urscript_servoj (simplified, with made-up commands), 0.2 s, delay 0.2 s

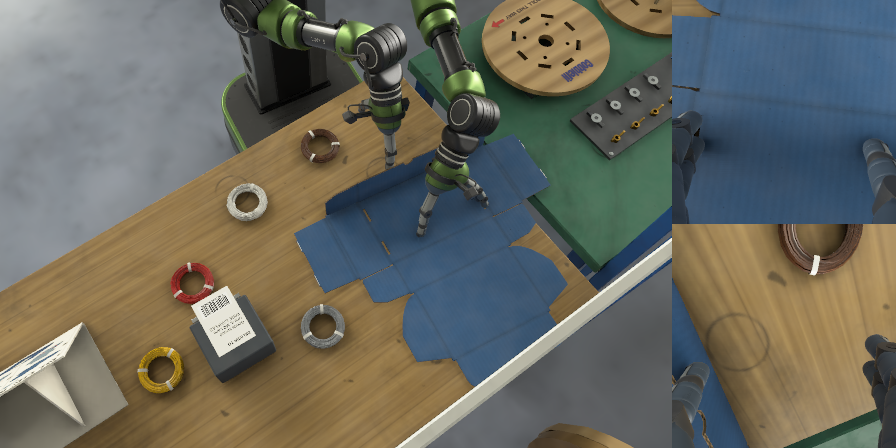R joints -25 12 102 -18 -86 -150, 523 -43 75, -12 0 -99, -98 15 12, 126, tips 0 -72 146, 12 74 147, -12 74 147. L joints -14 34 56 35 -63 87, 733 23 19, 39 4 -92, 3 -100 -3, 126, tips 0 76 145, 12 -74 147, -12 -74 146. Torso joints 615. Base. Camera 1121 -450 1217, -36 19 -91, 45 89 0
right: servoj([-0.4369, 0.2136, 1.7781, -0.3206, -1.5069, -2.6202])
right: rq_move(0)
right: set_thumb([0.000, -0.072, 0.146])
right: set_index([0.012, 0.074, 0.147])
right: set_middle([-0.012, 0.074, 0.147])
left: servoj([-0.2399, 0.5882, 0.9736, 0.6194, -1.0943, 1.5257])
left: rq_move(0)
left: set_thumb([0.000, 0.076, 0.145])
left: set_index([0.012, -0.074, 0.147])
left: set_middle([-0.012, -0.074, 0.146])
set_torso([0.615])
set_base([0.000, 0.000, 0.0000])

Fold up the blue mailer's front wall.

right: servoj([-0.3656, 0.3077, 1.6232, -0.2896, -1.4278, -2.6630])
right: set_thumb([0.000, -0.082, 0.142])
left: servoj([-0.2512, 0.6015, 0.9127, 0.5927, -1.0740, 1.5167])
left: rq_move(17)
left: set_thumb([0.000, 0.068, 0.149])
left: set_middle([-0.012, -0.057, 0.151])
set_torso([0.614])
